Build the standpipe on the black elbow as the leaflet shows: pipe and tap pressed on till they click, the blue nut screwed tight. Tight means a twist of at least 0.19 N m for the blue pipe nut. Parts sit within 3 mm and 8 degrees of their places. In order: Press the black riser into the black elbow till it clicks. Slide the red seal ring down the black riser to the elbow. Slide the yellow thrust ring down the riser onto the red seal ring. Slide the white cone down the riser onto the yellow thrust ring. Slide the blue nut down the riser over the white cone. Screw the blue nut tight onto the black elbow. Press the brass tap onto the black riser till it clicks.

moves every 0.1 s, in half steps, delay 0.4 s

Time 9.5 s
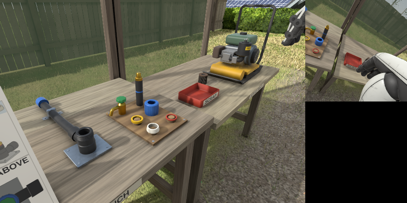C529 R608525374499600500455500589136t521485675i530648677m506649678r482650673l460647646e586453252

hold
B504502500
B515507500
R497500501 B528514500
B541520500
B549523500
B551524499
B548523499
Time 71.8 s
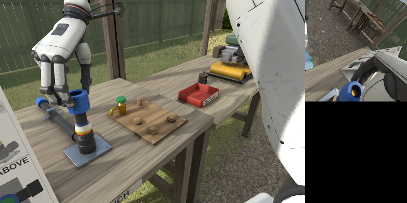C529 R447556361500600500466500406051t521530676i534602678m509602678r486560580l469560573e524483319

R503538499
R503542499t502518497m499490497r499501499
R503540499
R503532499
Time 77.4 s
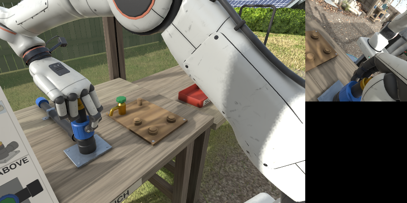C529 R446578361500600500590500456050t521530677i534601678m509602678r485561579l469560572e501497318

R505498498500496500500t500499500i500501500m500500501
R505496498500496500500m500501500
R504496497500494500500t499499500i500502500m500502500
R504498497500476500500t499499500i500502500m500503500
R503498499500454500500t499498500i500504500m500504500r501500500l499500500
R503498499500426500500t500498500i500504500r501499502l499500503
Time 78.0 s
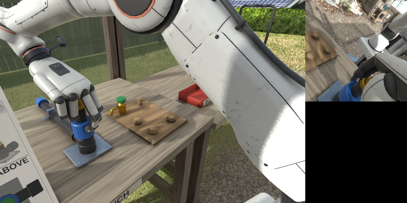C529 R446578361500600500590500457051t521529677i534601678m509602678r485561579l469560572e502497318

R503498499501406498500r501497509l501497507
R501496498501396498500t501500500i499501500m500501500r500498507l503495507
R501494498500394500500l502497506
R503494499500394500500r500498505
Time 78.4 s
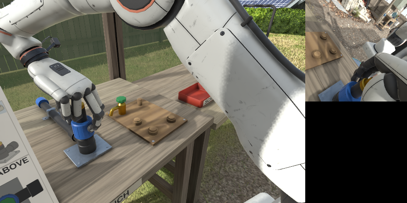C529 R447578361500600500597500475057t521526677i534604678m509605678r486561579l468560572e502495315

R503496499502394501500t500501500l500500503
R502496496502394501500r500498504
R502496496502398501500r499500503l500500502
R502496496501400503500l501500502
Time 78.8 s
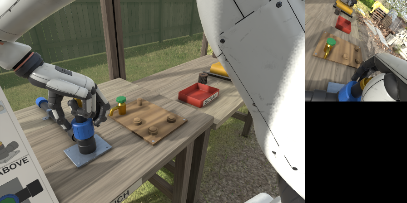C529 R447578361500600499588500547061t521525677i534607678m509607678r486558587l470556580e511483303

R504498497501402503500r500501502
R503496499501414503500r500501501
R503496499501430503500
R503496499501440503500
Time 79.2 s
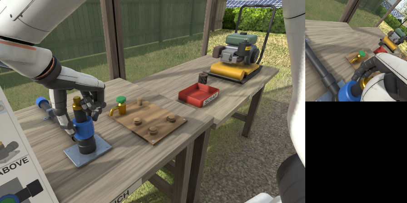C529 R447578361501600499529500596060t521526677i533607678m509607678r486556592l469556583e530473294

R504498500500446504500
R504496502498456504500
R504496502499464502500
R501496503501468503500
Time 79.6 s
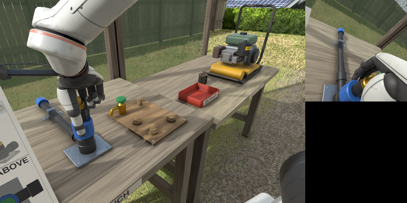C529 R447578361502600500465501594060t521526677i533607678m509607678r486557594l470556585e545469290

R504498502499468502500
R504498502499468502500
R504498502499468502500
R504498502499468502500
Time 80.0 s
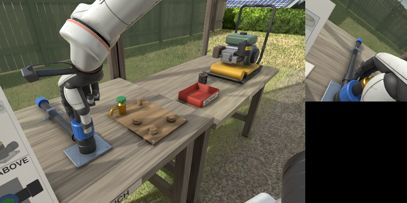C529 R447578360501600500435501576060t521526677i533607678m509608678r486557594l470556585e550468289

R504498502499468502500
R502498501500466500500
R502500501498466499500
R502500501498466499500
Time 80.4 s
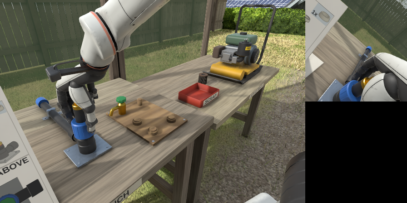C529 R447578361501600501420500560060t521526677i533607678m509608678r486557594l470556585e550468289

R502498501499466502500
R503498499497460501500
R503500499498448499500
R504500502498440499500
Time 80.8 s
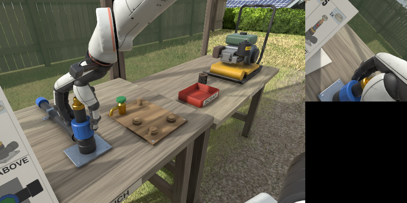C529 R447578361501600501406501535060t521526677i533607678m509608678r486557594l470556585e549468292

R504500502498434499500
R502500501498422499500
R502500501498408499500
R504502502496398498500
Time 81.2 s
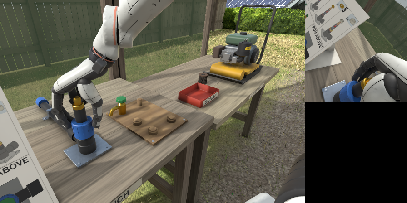C529 R447578361501600501400501504060t521526677i533607678m509608678r486557594l470556585e545470297

R504502502497398496500
R503502499497416496500
R503500499497438496500
R504500500498466495500
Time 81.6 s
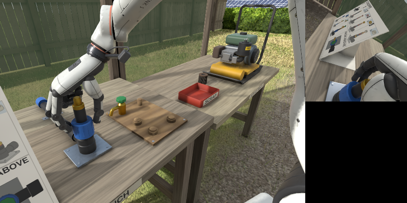C529 R447578361499600502414500449060t521526677i533607678m509608678r486557594l470556585e536474309

hold
hold
hold
Rt500503500i500498500m500497500
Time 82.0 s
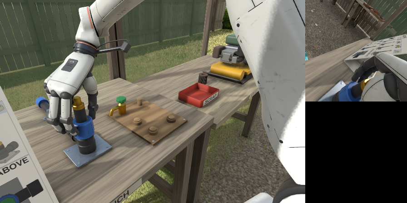C529 R446578361498600501457500410060t521526677i533607678m509608678r486557594l470556585e523484321

R503498499500504500500t500506500i500495500m500494500
hold
Rt500501500i500495500m500495500
Ri500495500m500500499
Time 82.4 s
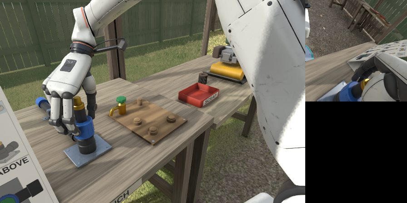C529 R447578361500600500466500406060t521526677i533607678m509608678r486557594l470556585e522485322

R503498499500504500500t500502499i501500500m500499499
R502498501500522500500t501513498i500497499m500495498r500500498l500500498
R503498499500546500500t502522496i499493499m500490498r500500496l500500496
R504498497502574501500t503528494i498488498m500487497r500500496l501500496
